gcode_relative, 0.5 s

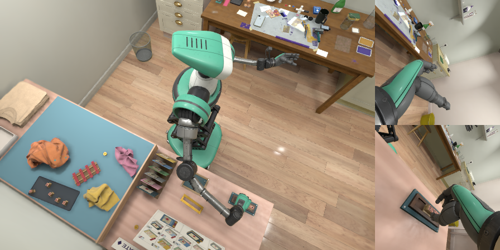R 470 -466 63, 33 8 -94, 4 99 10, 16, tips 15 25 124, 15 69 125, 6 43 73, -10 39 64, -22 40 57. L 483 451 329, 98 -2 18, -6 -96 27, 96, tips 15 12 123, 21 -106 124, 4 -106 125, -13 -107 122, -28 -104 102. Base. Camera 213 -670 1390, -17 37 -91, 92 39 -1

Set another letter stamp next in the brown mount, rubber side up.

T1 G91 G1 X6.7 Y-27.0 Z42.2 A0.2 B-0.2 C-17.9 S16.7
T1 M100 (ring) 0.1 0.9 1.4
T1 M100 (little) 0.0 -0.2 2.2
